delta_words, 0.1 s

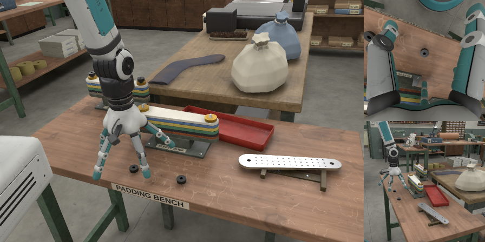R -164 477 615, 0 100 0, -54 0 84, 158, tips 0 -88 147, 105 -34 136, 51 71 147, -51 71 147, -103 -34 137. Base. Camera 1333, -3 53 85, 100 6 0

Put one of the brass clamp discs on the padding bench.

R right 0t500498499i508497493m502502499r498502499l491497492 B500500500
